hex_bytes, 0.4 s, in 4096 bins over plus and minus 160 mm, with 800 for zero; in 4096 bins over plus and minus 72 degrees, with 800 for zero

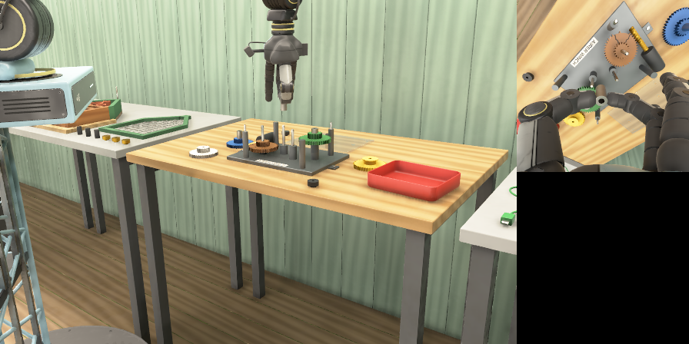R 61 218 1306, -1 100 4, -8 -4 100, 12, tips 0 -21 157, 30 97 176, 0 14 159, -30 94 176. Base. Camera 387, -1 30 95, 100 3 0

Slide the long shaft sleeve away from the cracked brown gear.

7237349AE8027F4929FFF8008008008007EC7FD800800800800800800800800800
